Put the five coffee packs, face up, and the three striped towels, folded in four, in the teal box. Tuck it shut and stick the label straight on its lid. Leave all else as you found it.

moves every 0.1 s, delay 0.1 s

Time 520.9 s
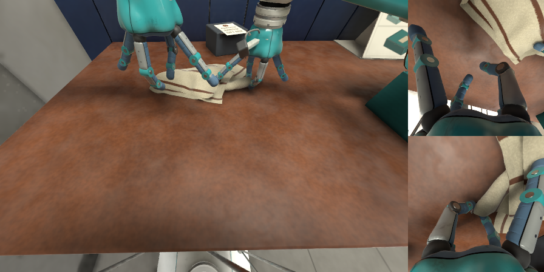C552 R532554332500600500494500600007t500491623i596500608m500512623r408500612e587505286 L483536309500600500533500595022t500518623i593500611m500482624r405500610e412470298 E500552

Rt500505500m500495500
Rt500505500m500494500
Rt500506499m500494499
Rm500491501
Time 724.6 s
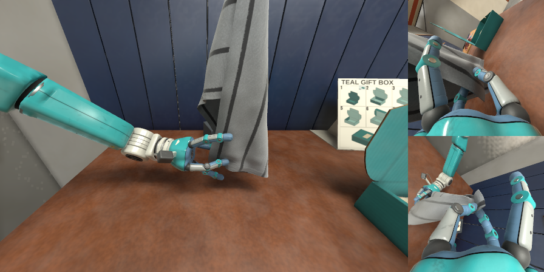C528 R521463319416547527516473595000t500495622i575500622m500505622r424500622e625443263 L512552311597507478477528407000t500501624i575500622m500492624r424500622e419497292 E500528

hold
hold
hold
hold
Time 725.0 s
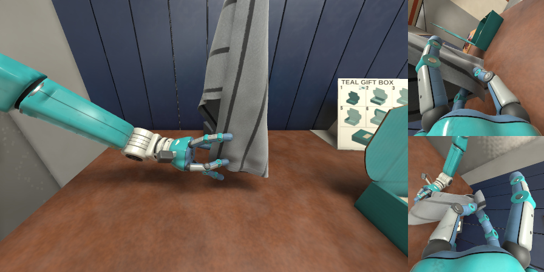C528 R521463319416547527516473595000t500495622i575500622m500505622r424500622e625443263 L512552311597507478477528407000t500501624i575500622m500492624r424500622e419497292 E500528

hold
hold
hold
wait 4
R500499500 L495497500499499502500
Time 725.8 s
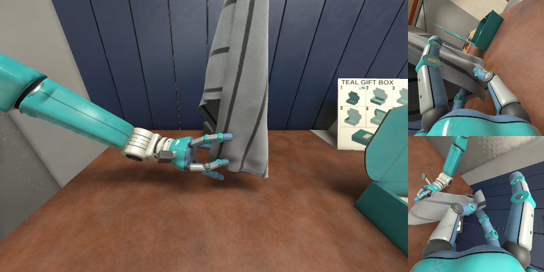C528 R521463319416547527516473595000t500495622i575500622m500505622r424500622e625443263 L512552311597507478477528407000t500501624i575500622m500492624r424500622e419497292 E500528

R500498501501502500500 L490494501498498504500
R499498502500503499500 L485491502498497506500
R499498502500504498500 L481490502497496508500
R499499504500505498500 L477489503497495510500
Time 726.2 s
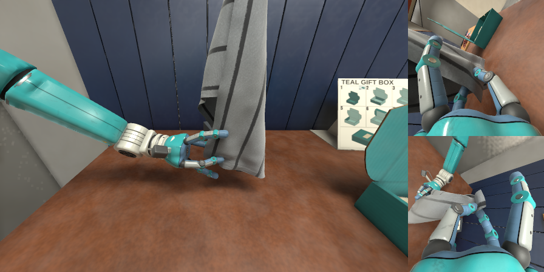C528 R520463320418548530518473594000t500495622i575500622m500505622r424500622e624441263 L507550312597513481479523405000t500501624i575500622m500492624r424500622e412489293 E500528

R498499505500505498500 L475487503497495511500
R498498505500505498500 L474486503496494512500
R498498506500506498500 L474486503496494512500
R498499506500506498500e492487499 L474486503497494511500
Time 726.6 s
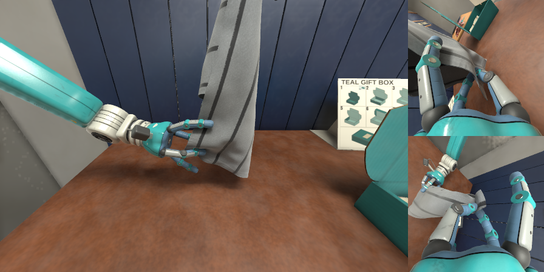C528 R520463323422551536525472593000t500495622i575500622m500505622r424500622e622437263 L496545314595529489484515402000t500501624i575500622m500492624r424500622e404474291 E500528

R497499506500505498500e492487500 L475486503497493511500
R497499506500505498500 L475485501497493511500
R497499506500506498500 L475485500498493511500
R497499507500506498500 L476485499498493511500
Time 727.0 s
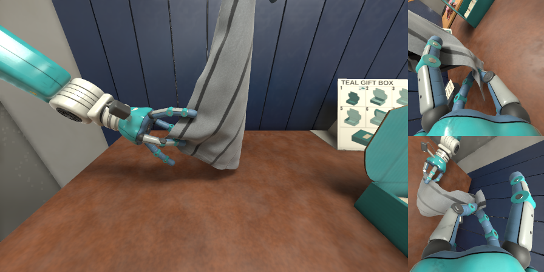C528 R519463326427553542531471590000t500495622i575500622m500505622r424500622e618432263 L485540316589545497493509401000t500501624i575500622m500492624r424500622e398460287 E500528

R497499507500505498500 L477484499499492510500
R496500507500505498500 L478485499499491510500
R496501507500505499500 L478486498498490509500
R496501506500504499500 L479486498498490508500
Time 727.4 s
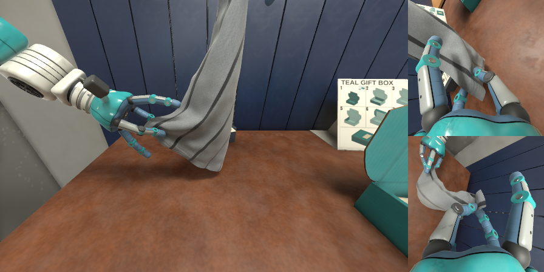C528 R517464330432555548538470588000t500495622i575500622m500505622r424500622e614429264 L474534316581558508505506400000t500501624i575500622m500492624r424500622e393447281 E500528

R496502506499504499500 L481486498499489508500
R496502507499504499500 L482487498499489508500
R495502506500504499500 L483487498499489507500
R495503506500504499500 L483487499499488507500
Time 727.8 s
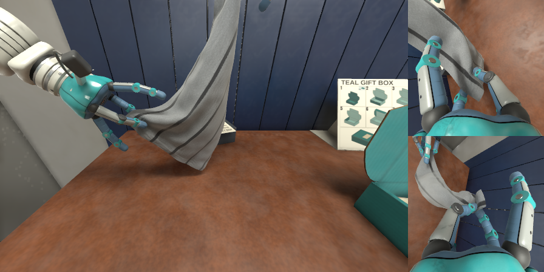C528 R515466333436557551543471586000t500495622i575500622m500505622r424500622e610426266 L465529316571567519521506402000t500501624i575500622m500492624r424500622e390437274 E500528

R495504507499504499500 L483487498499488507500
R495503507499504499500 L484487498499489507500
R495504507500504499500 L484487498499489507500
R495504507500504499500e486493503 L484487499500489507500
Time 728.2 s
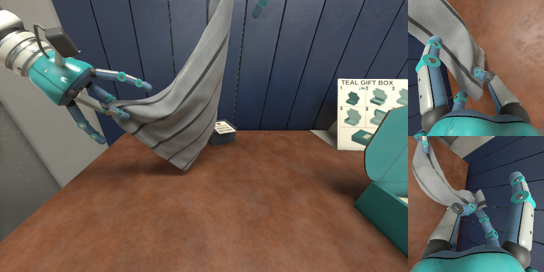C528 R513468337440558555547471583000t500495622i575500622m500505622r424500622e605425268 L458524316559575530537508408000t500501624i575500622m500492624r424500622e389429268 E500528

R494505507500504499500 L484487499500489507500e499486486
R493505508500505499500 L483487499500489508500e493491484
R493507510499505499500 L482486497500490509500e488496483
R493508510499504498500 L482485497500491510500e488496484
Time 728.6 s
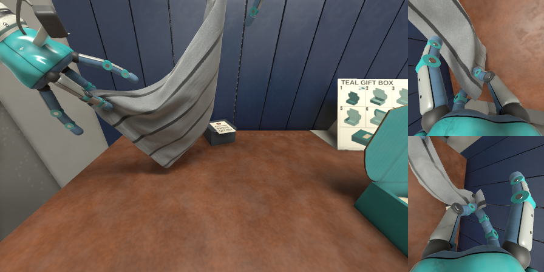C528 R510471341445560558552470580000t500495622i575500622m500505622r424500622e598422270 L450519316544581539551513415000t500501624i575500622m500492624r424500622e386424261 E500528

R493507511499505498500 L482484498500492511500e491496486
R492509512499505499500 L482484498501494512500e493496487
R492510512500505499500 L482485498501495512500e495497489
R492512512500505499500 L483485498501495513500e496497491
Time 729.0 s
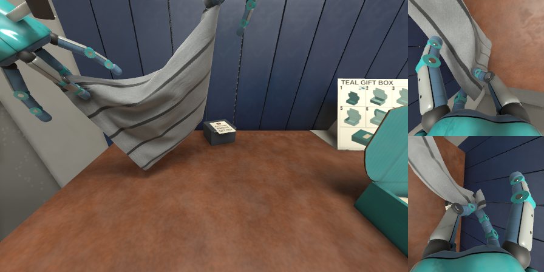C528 R507476347450562561557471577000t500495622i575500622m500505622r424500622e591423274 L441513316526586544557524421000t500501624i575500622m500492624r424500622e382423255 E500528

R491514512499504499500 L484485496500495513500e497498493
R491515512499504498500 L485486495500495513500e498498495
R492516512499504498500 L486486495500496513500e499499497
R491517512499504499500 L487486495500496513500e500499499
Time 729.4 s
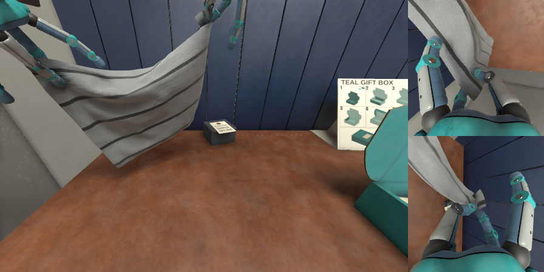C528 R503482352456564563561470573000t500495622i575500622m500505622r424500622e583426279 L433507314505589546557535426000t500501624i575500622m500492624r424500622e381422252 E500528

R491518513500504499500 L487487495499496513500e502499501
R491518513500504499500 L487488495499496513500e503499502
R491518512499504499500 L488488494500496513500e503499503
R492516511499504499500 L490489494500496512500e502501505
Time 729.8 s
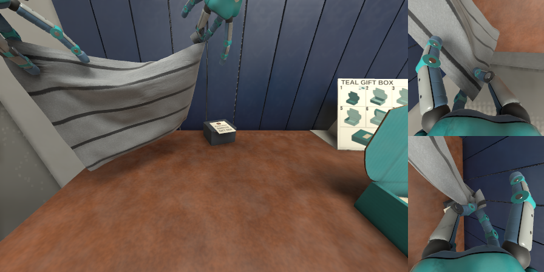C528 R499491358461565565565470570000t500495622i575500622m500505622r424500622e575431284 L427502312485588545553546429000t500501624i575500622m500492624r424500622e382421252 E500528

R493513509500503499500 L492490495499497510500e501502505
R495510507500502499500 L493493496499498507500e501502504
R497506505 L495494497500499505500e501502503
R498503502 L498496498500499503500e501501502
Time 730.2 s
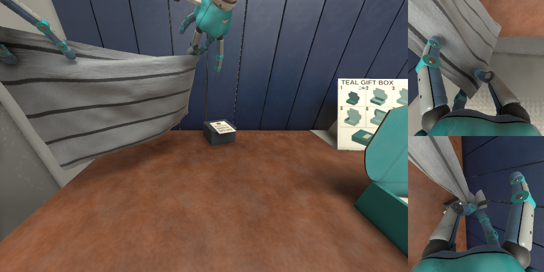C528 R497498362464566566567470567000t500495622i575500622m500505622r424500622e570435286 L423498311471585544549552431000t500502624i575500622m500492624r424500622e382422254 E500528

hold
hold
hold
hold
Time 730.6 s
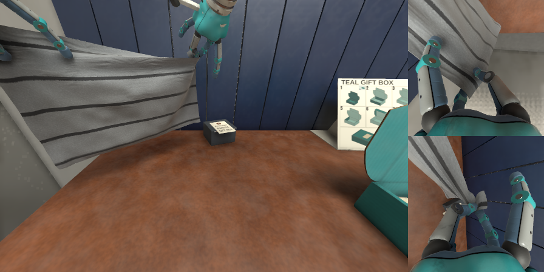C528 R496498363464566566567470567000t500495622i575500622m500505622r424500622e570435286 L423498311470585543549553431000t500502624i575500622m500492624r424500622e382422254 E500528

hold
R501498499
hold
hold
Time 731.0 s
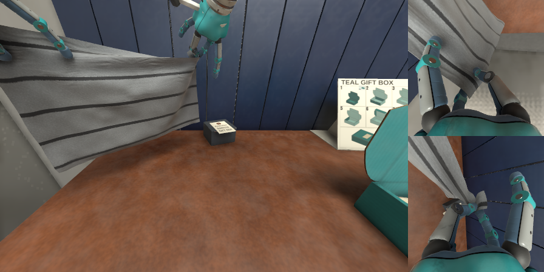C528 R496498363464566566567470567000t500495622i575500622m500505622r424500622e570435286 L423498311470585543549553431000t500502624i575500622m500492624r424500622e382422254 E500528

hold
hold
hold
hold
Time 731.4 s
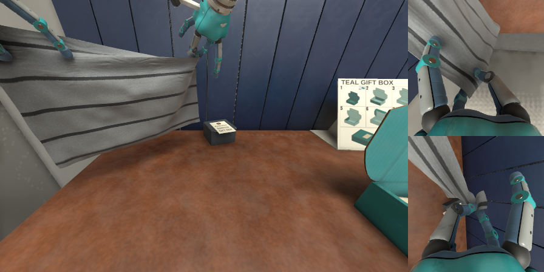C528 R496498363464566566567469567000t500495622i575500622m500505622r424500622e570435286 L423498311470585543549553431000t500502624i575500622m500492624r424500622e382422254 E500528

hold
hold
hold
hold
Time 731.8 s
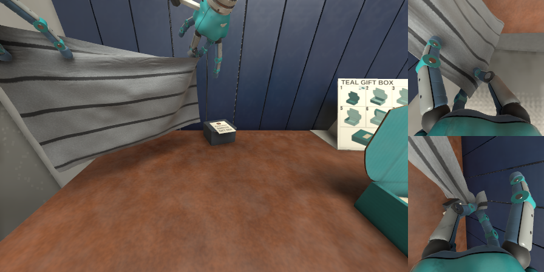C528 R496498363464566566567469567000t500495622i575500622m500505622r424500622e570435286 L423498311470585543549553431000t500502624i575500622m500492624r424500622e382422254 E500528

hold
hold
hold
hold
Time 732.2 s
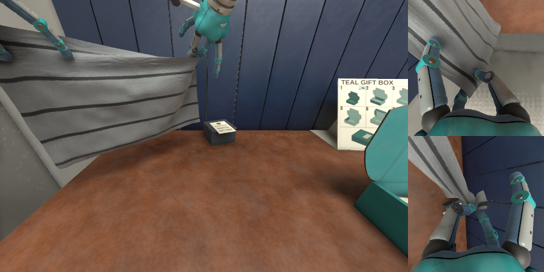C528 R496498363464566566567470567000t500495622i575500622m500505622r424500622e570435286 L423498311470585543549553431000t500502624i575500622m500492624r424500622e382422254 E500528

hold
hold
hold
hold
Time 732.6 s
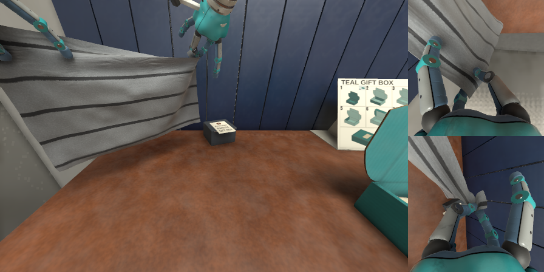C528 R496498363464566566567470567000t500495622i575500622m500505622r424500622e570435286 L423498311470585543549553431000t500502624i575500622m500492624r424500622e382422254 E500528

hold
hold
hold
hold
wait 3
